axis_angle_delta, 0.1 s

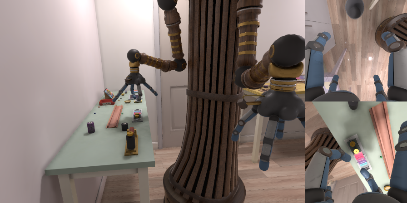R 315 -333 133, 0 0 -100, -40 -92 0, 47, tips 0 -33 163, 146 0 158, 0 33 163, -146 0 157. L 492 466 147, 0 0 -100, 0 -100 0, 195, tips 0 110 179, 110 0 179, 0 -110 179, -110 0 179. Base. Camera 1095 537 445, -70 -65 -27, -67 74 -4

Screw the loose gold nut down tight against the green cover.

done
